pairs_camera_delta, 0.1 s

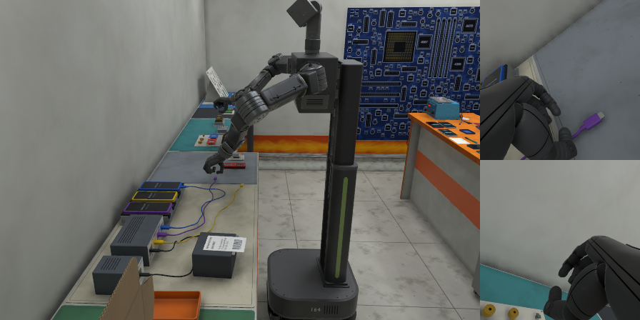R -125 -270 2152, -49 72 50, -72 -65 23, 7, tips 15 25 91, 15 53 92, 6 37 62, -8 34 55, -18 33 50. L -114 64 1716, 1 88 47, 100 0 -3, 10, tips 15 -24 90, 15 -55 91, 6 -37 62, -8 -34 55, -18 -33 50. Base. Camera 681, -1 -94 -34

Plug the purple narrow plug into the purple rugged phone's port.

R: position x=+0 y=+0 z=+0 rotation rx=+0.0 ry=+0.0 rz=+0.0 grip=+1 thumb thumb_x=+0 thumb_y=+0 thumb_z=+0 index index_x=+0 index_y=+0 index_z=+0 middle middle_x=+0 middle_y=+0 middle_z=+0 little little_x=+0 little_y=+0 little_z=+0 | L: position x=+2 y=+12 z=+12 rotation rx=-3.0 ry=+0.0 rz=+0.1 grip=-1 thumb thumb_x=+0 thumb_y=+0 thumb_z=+0 index index_x=+0 index_y=+0 index_z=+0 middle middle_x=+0 middle_y=+0 middle_z=+0 ring ring_x=+0 ring_y=+0 ring_z=-1 little little_x=+1 little_y=+0 little_z=-1
